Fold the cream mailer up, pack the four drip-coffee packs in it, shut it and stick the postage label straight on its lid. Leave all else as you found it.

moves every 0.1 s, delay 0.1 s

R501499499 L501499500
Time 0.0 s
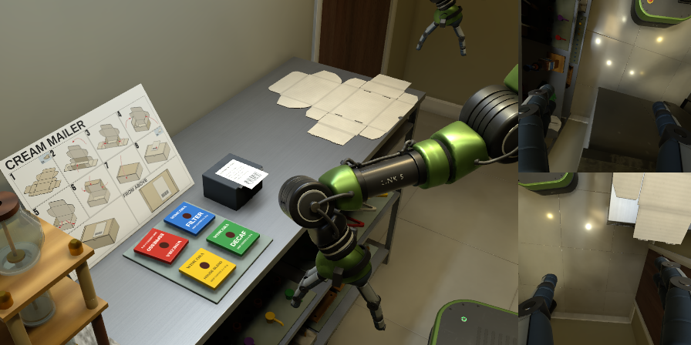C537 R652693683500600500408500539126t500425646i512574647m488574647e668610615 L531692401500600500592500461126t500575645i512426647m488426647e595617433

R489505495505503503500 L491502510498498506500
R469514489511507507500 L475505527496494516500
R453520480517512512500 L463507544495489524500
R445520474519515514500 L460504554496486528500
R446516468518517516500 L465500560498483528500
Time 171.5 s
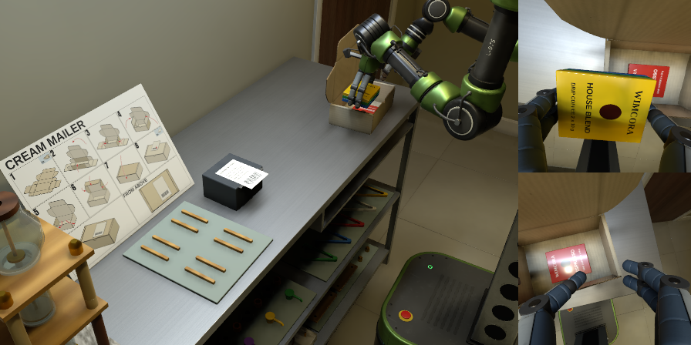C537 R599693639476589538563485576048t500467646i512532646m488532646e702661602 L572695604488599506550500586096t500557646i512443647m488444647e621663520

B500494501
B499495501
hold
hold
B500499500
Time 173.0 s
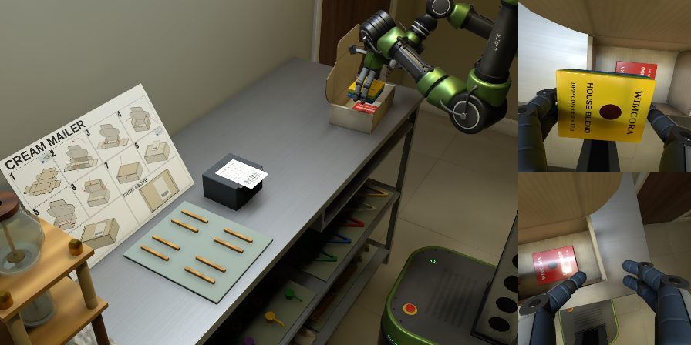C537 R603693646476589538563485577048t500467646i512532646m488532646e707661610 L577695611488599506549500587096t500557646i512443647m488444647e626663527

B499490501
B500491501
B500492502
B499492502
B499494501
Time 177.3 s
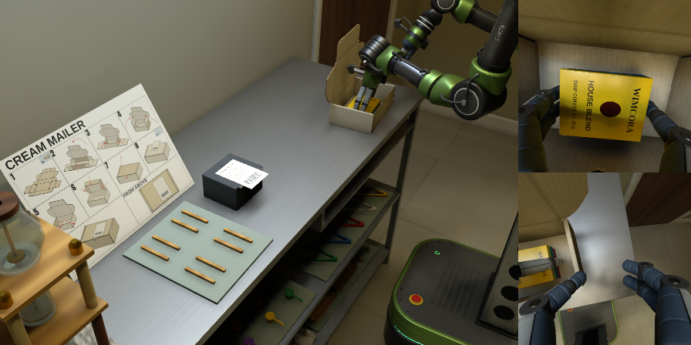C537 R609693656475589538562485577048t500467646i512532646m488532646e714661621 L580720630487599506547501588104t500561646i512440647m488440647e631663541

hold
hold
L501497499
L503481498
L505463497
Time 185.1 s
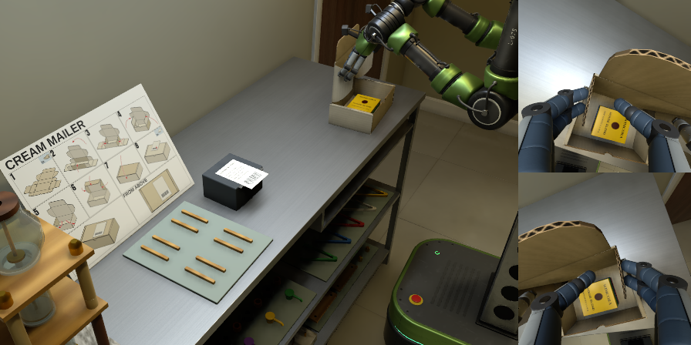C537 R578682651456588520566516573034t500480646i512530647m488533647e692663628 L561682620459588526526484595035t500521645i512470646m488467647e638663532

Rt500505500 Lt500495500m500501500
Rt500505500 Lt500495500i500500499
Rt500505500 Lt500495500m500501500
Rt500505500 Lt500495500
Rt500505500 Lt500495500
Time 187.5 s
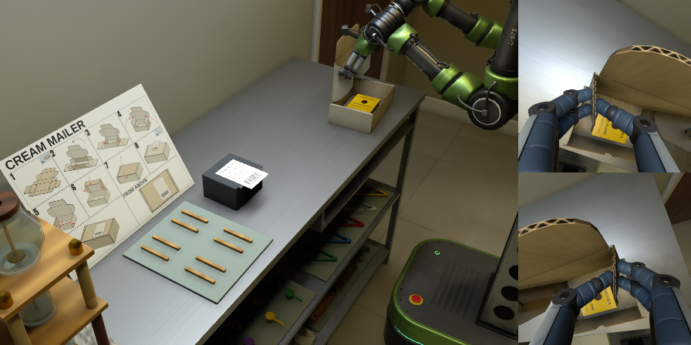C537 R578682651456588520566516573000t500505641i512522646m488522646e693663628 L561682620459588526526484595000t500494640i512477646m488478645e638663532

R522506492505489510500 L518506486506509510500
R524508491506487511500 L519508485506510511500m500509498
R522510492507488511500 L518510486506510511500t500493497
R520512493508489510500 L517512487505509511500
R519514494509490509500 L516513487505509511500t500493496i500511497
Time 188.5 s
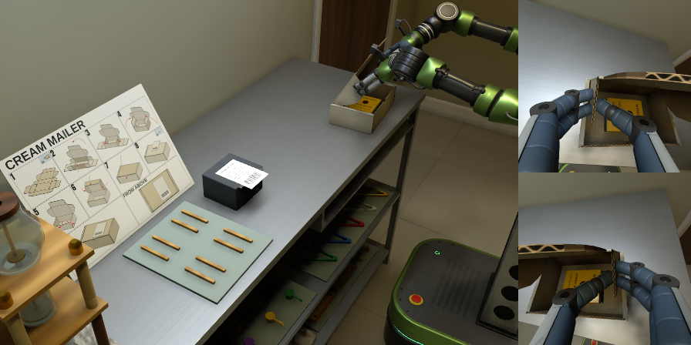C537 R593690646429567520538513591000t500505641i512521646m488522646e719659617 L573690610444567549553484583000t500494641i512479646m488477646e661658513

R511521495508497509500 L510520494504504511500
R509520496508497508500 L508520495503503511500
R506515497506498505500 L506515496502502508500
hold
hold
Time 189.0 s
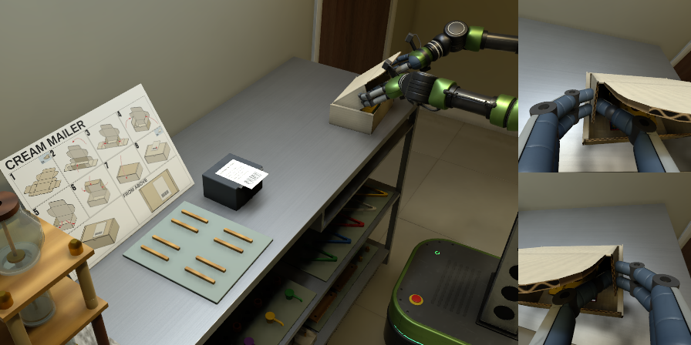C537 R598698644420555525533506594000t500505641i512521645m488521646e726656614 L577698607436554554559490580000t500494641i512479646m488478646e667655508

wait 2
R500501499t500505497i500495499m500496499
Rt500501500i500499500m500499500
R501500499t500498500i500501500m500502500
R502499499t500497500i500502500m500503500 Lt500491494
R508495498t500496500i500503500m500504500
R515490496t500486502i500508500m500508500
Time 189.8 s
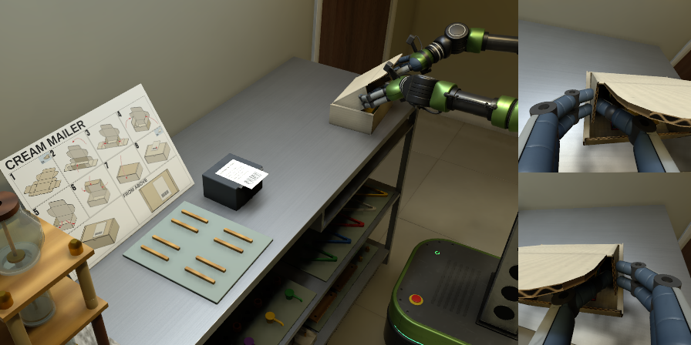C537 R598698644420554525533505594003t500503641i512523646m488524646e727656614 L577698607435553555559490580000t500494641i512479646m488478646e667655507

R522485494500500501500t500474503i500512500m500510500
R525483493t500476503i500508500m500506500
R522485496t500483502i500502500m500501500
R517489501500501499500t500492501i500497500m500496500
R514492513502507495500t500496501i500494501m500494501 Lt500490494i500509498
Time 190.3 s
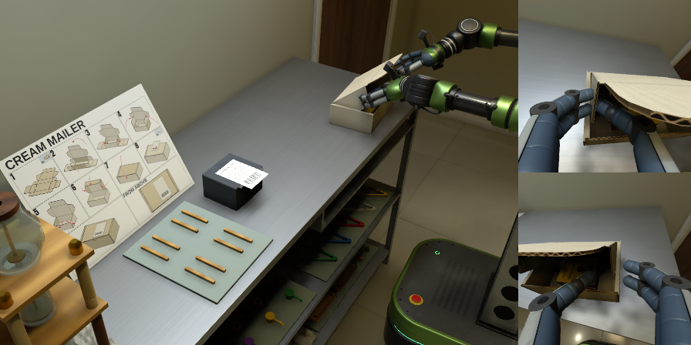C537 R607693642420554525533506594038t500477645i512533646m488532646e735651609 L577698607435553555560490580000t500494641i512479646m488478646e667655507

R514492523503512490500i500494501
R515492530504517488500m500497500
R515491533505518487500
R514490533505518486500
R510485533503516485500
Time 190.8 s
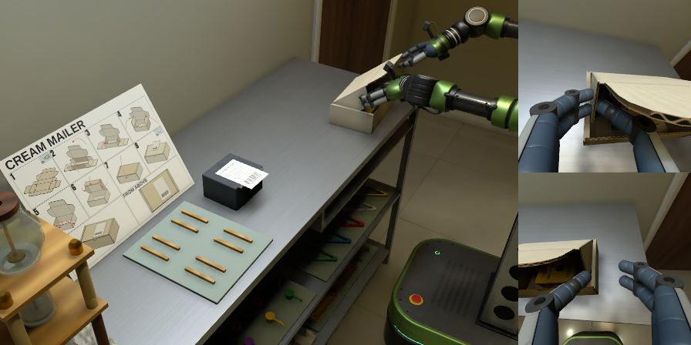C537 R614689651433563540549496587036t500473646i512527647m488526647e737650607 L577698607435553555560490580000t500494641i512479646m488478646e667655507

R495473528498510485500
R480461522493504485500
R470456510490500486500
R467459497490498486500
R469472476492499488500
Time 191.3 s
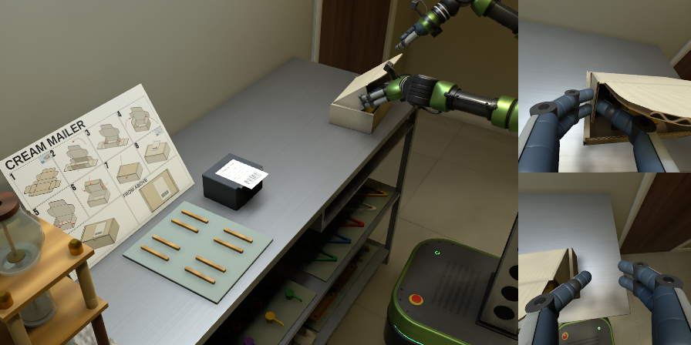C537 R611677662454577545558488581036t500473646i512526647m488526646e720659615 L577698607435553555560490580000t500494641i512479646m488478646e667655507

R472484458495500491500
R475494445496500493500 Lt500489493
R475497442497500494500
R475501442496500495500
R477504445496499496500
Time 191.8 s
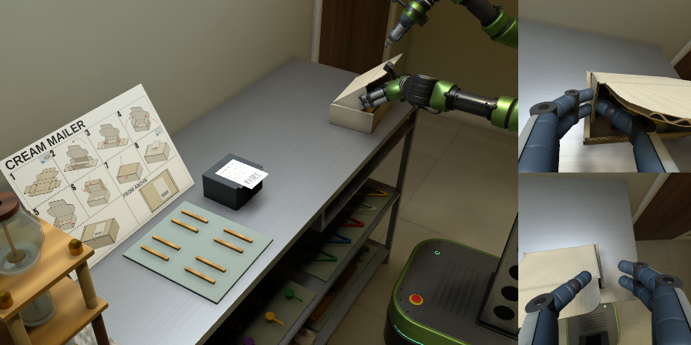C537 R598670645466586538555486582036t500473646i512526647m488526646e700663627 L577698607435553555560490580000t500494641i512479646m488478646e667655507

R485509454
R494512465498499499500
R499510480
R501505491
Li500508499
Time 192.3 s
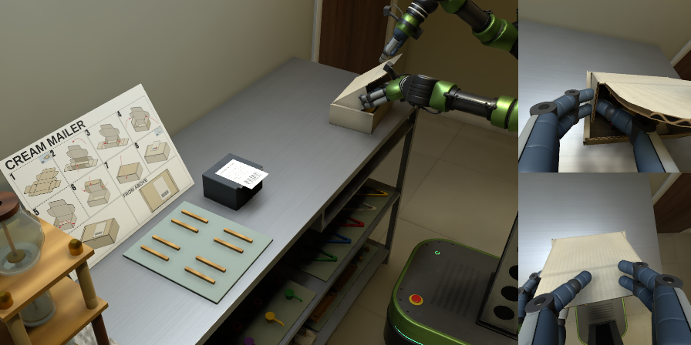C537 R592673626469589534554487583036t500473646i512526647m488526646e694663628 L577698607435553555560490580000t500494641i512479646m488478646e667655507

hold
hold
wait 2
R499500501
Lt500488492
hold
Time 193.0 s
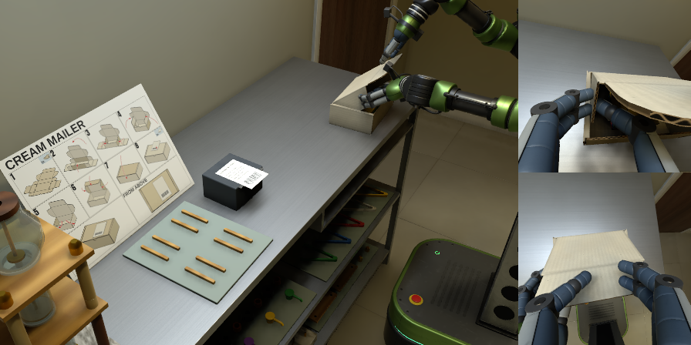C537 R592674626469589534554487583036t500473646i512526647m488526646e694663628 L577698607435553555560490580000t500494641i512479646m488478646e667655507

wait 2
Lt500494496i500504499m500505499
L501500500t500501500i500501500m500501500
L501499499t500502500i500499500m500499500
L502498498t500503500i500497500m500497500
L506494495t500503500i500496500m500496500
L512490491t500514502i500492500m500492500
L517485486t500526503i500485500m500484500
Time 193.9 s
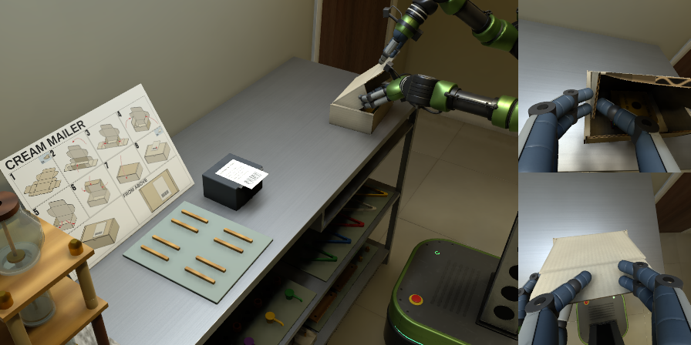C537 R591674626469589534554487583036t500473646i512526647m488526646e694663628 L578698607436554555560490580005t500498641i512476646m488475646e668654507

L520483483t500532504i500478500m500477500
L516485484t500534503i500474500m500473500
L509489485499499500500t500529501i500481500m500481500
L498492481494495499500t500520500i500491500m500491500
L488492475489490498500i500500499m500501500
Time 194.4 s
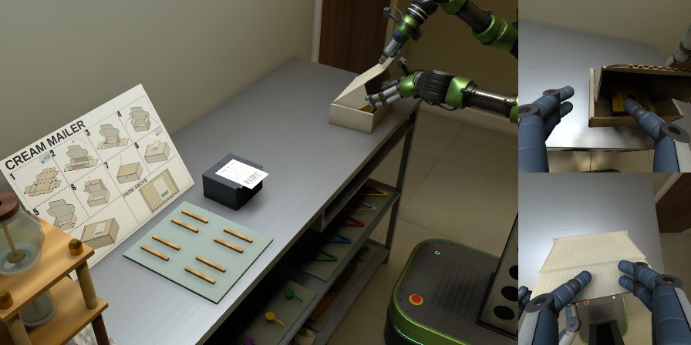C537 R592674626469589534554487583036t500473646i512526647m488526646e694663628 L584692600436554555559490580074t500538646i512448647m488446647e676649501

L482491471485486498500i500505500m500505500
Rm500500501 L480491469484485498500i500505500m500506500
L478491470483485497500i500504500m500506500
L475492474484486495500
L468495489487490489500
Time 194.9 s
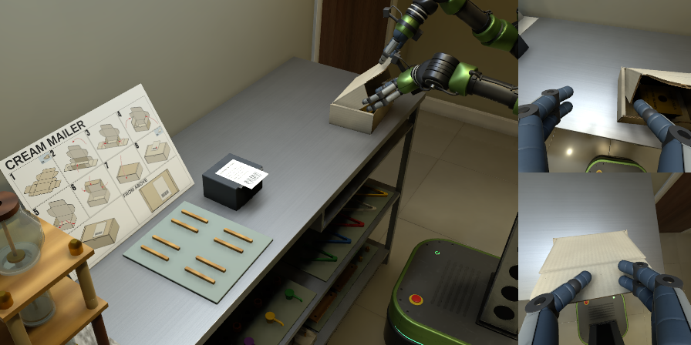C537 R592674626469589534554487583036t500473646i512526647m488526647e694663628 L577689587430565530544506590081t500549646i512451647m488450647e677649503

L462499505491495484500
L457501516494499479500
L456501521495501478500
Rm500500499 L456501522496501477500
L459501522496501478500
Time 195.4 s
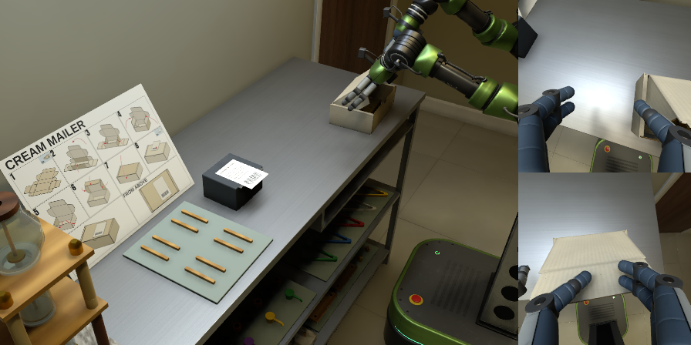C537 R591674626469589534554487583035t500473646i512526647m488526647e694663628 L561688588446583515539509592080t500549646i512452647m488452647e657661522

L467500524495499478500
L477500527494497479500
L487499531492495480500
L493499533492493480500
L496499533491493481500
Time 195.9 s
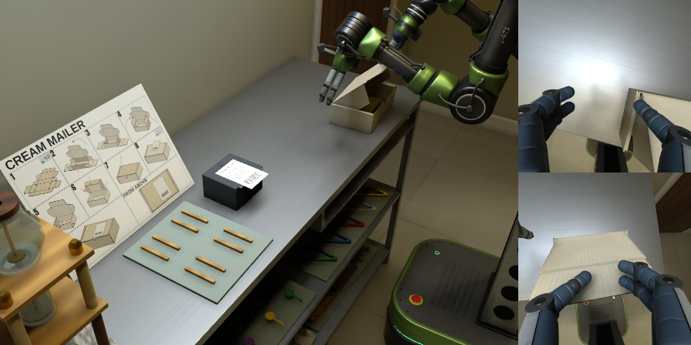C537 R591674626469589534554487583036t500473646i512526647m488526646e694663628 L547690599476597506539504592080t500549646i512452647m488452647e625662540

L498500533492492481500
L499501531491492482500
L501501529491490482500
L506500526490488484500
L510500523490486487500
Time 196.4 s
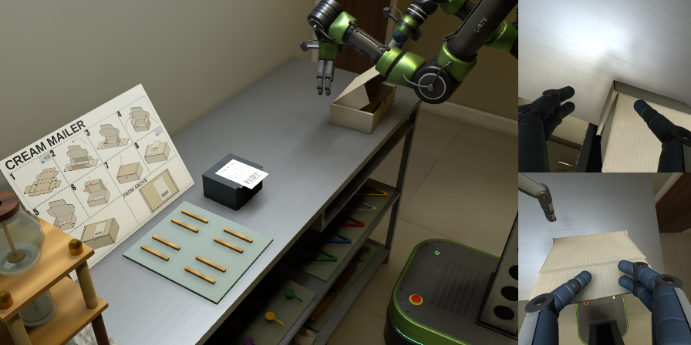C537 R591674626469589534554487583035t500473646i512526647m488526646e694663628 L547690613506599491528507596080t500549646i512452647m488452647e607656554

L513501519489485489500
L515502516489484490500
Rm500500501 L516502515489484490500
L516502515488484491500
L516503515488484491500
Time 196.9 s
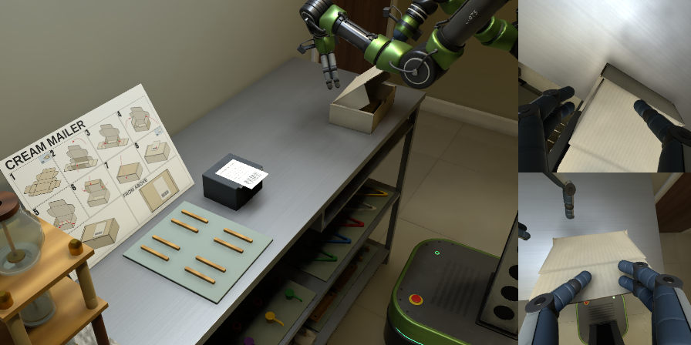C537 R591674626469589534554487583035t500473646i512526647m488526646e694663628 L552691622528593478508520598080t500549646i512452647m488452647e601651563

L516502515488483491500
L516503514489483490500
L515502513489484491500
Rm500501500 L511501509493489494500
hold
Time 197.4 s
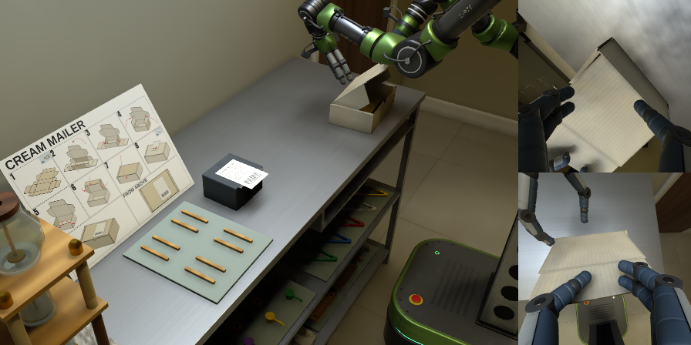C537 R591674626469589534554487583035t500473646i512526647m488526647e694663628 L560692628548583471488538592080t500549646i512452647m488452647e598647569

hold
L501499499500500500500
hold
L501501499499500499500
L501507499497500495500
R502501499499500500500m500501499 L502514499494500490500
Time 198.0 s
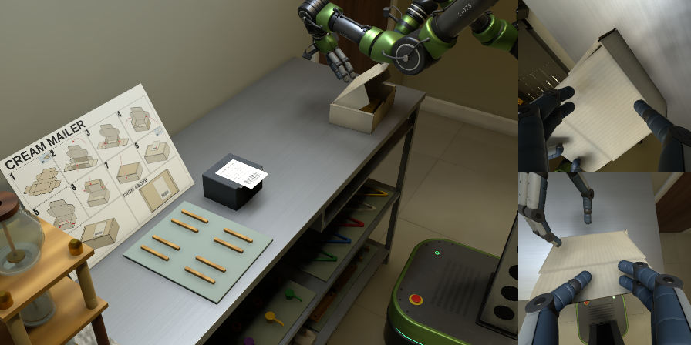C537 R591674626469589534554487583036t500473646i512526647m488526647e694663628 L561692630551581471485542590080t500549646i512452647m488452647e598646571

R510509496498501499500 L502518498493500487500
R518518493496503498500 L503518497493500488500
R524526491495505498500 L504514497496499491500
R525529490494506498500 L505510497498499495500
R524531489493506498500m500501501 L504506498
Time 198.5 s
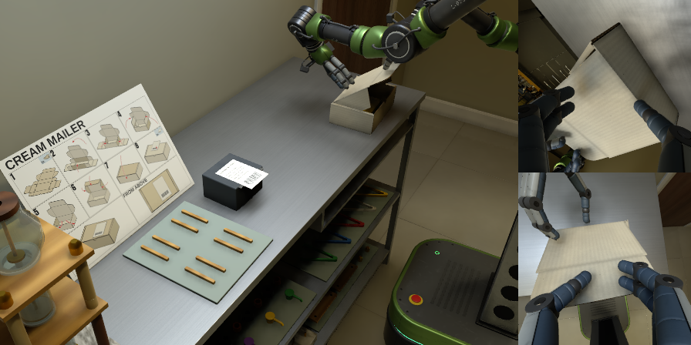C537 R596679624471591531556490582035t500473646i512526647m488526646e700663629 L562699629564568464493552585080t500549646i512452647m488452647e591639576

R522532489493506498500
R519533490493507498500
R516534491493507498500m500501501
R513534493493506498500
R510535495493504499500
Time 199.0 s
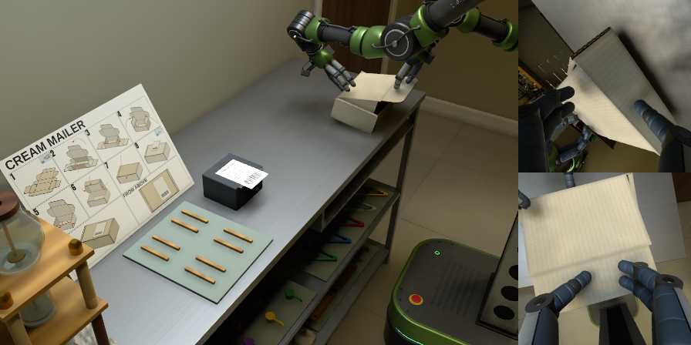C537 R605693620477594524564496577036t500473646i512526647m488526646e712661631 L563700628565567464493553585080t500549646i512452647m488452647e590639576

R506534497494502500500 L501499499
R504533498494501501500t500499500m500499500
R502531499496500501500
R502528499497499500500
R503525499
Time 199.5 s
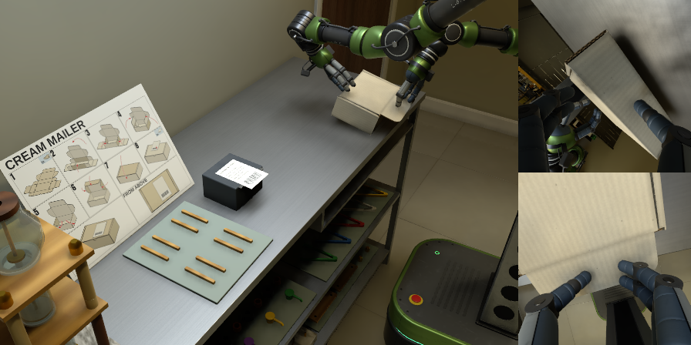C537 R608708618478596516567503574036t500474645i512526647m488527647e718660631 L563700628565567464493552585080t500549646i512452647m488452647e591639576

R503523499
R504521499
R503520499t500497501
R502518499 Li500503500
R501516499
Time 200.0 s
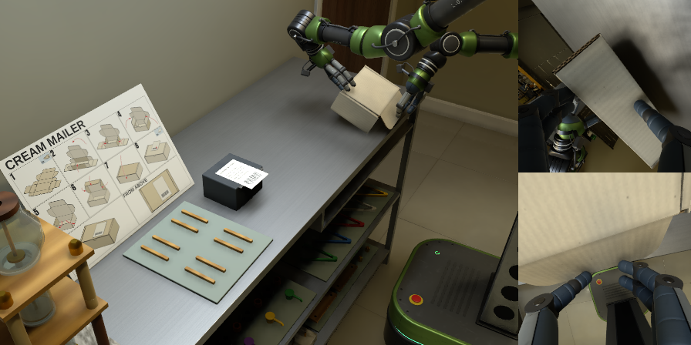C537 R609717618478597514566504575035t500474645i512526647m488526647e719660631 L563700628565567464493553585081t500549646i512450646m488452647e590639576

R500511500
Rt500497502
R499501500t500497501 Li500502501
hold
hold
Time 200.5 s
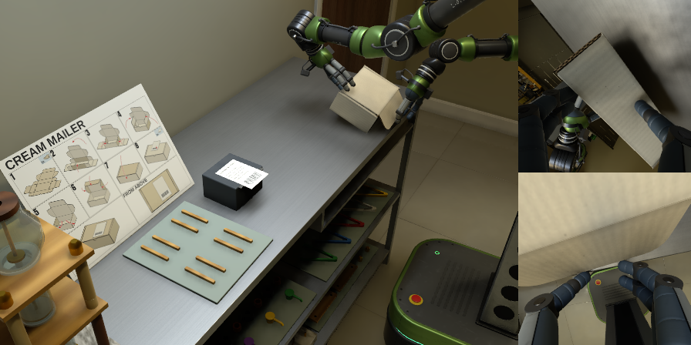C537 R610722618479597514566503575037t500472646i512526647m488526647e719660631 L563700629565567464493552585081t500550645i512452646m488452647e590639576

Rt500499500 L501500500502503500500
R498498500 L500501501505505500500t500498500
R497497501 L499502502507507500500
R496497501 L498503503509508500500i500501500
R496497502 L497504503510510500500
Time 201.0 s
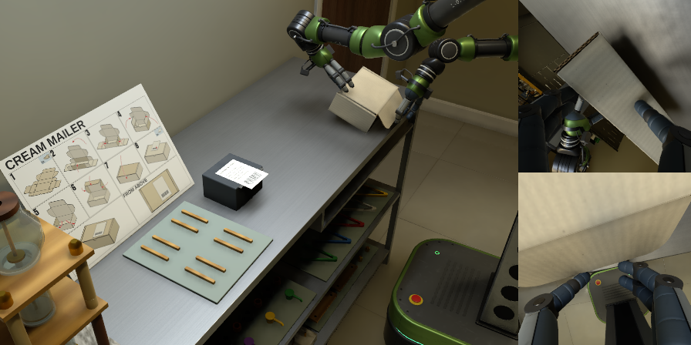C537 R609722618479597514566503575037t500472646i512526647m488526647e718660631 L562701629563569464498547588080t500550645i512453647m488452647e590639576

R496497502 L496504504511510500500
R496497502t500499500 L496505503511509500500i500500499
R496497502t500501500 L496505503512508501500
R496497502 L497505502512507501500
R496498502 L497504501513505502500
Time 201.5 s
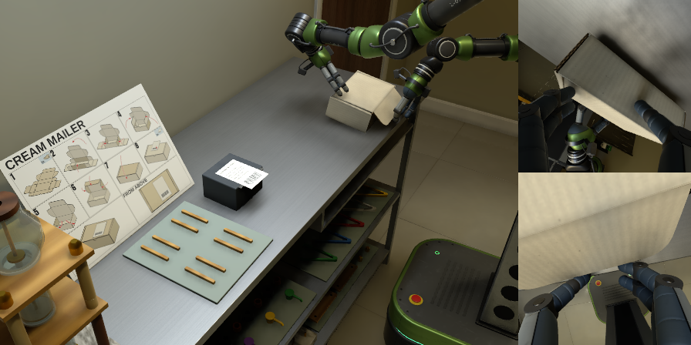C537 R608721619479597514566503575037t500472646i512526647m488526647e717660630 L560703631558575468510532594080t500549645i512453646m488452647e589638576

R496498502 L497503500513504501500
R496499502 L497503500513503501500
R496499502 L498503499512503501500t500498501
L499502499512504500500i500500501
R498499501 L501501498509505499500i500500501
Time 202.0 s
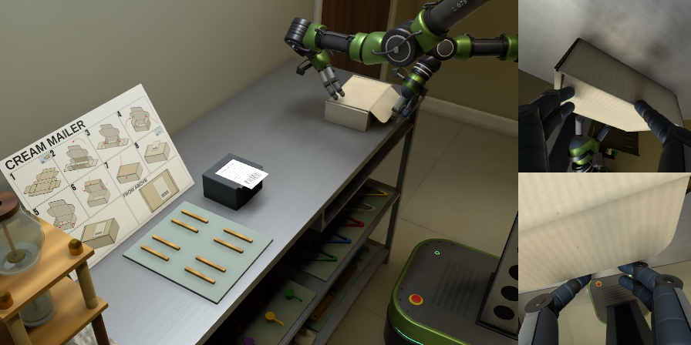C537 R607721620479597514566504575036t500473646i512526647m488526647e716660630 L558705632554582480515514598081t500550646i512452646m488452647e590641572

R498498501 L502501498506506499500t500498500i500500501
L503502499502506499500t500500499
L502503499500505499500t500501499
Rt500499500
L501504498500502499500t500502500
